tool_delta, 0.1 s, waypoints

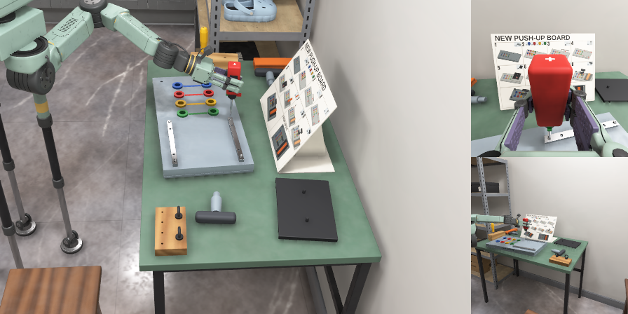R 63 990 1572, 94 33 -2, -2 0 -100, 41. Base. Camera 1197, 4 64 77, 100 -6 0

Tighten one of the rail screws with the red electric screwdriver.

R506499497501498500491 B501500500
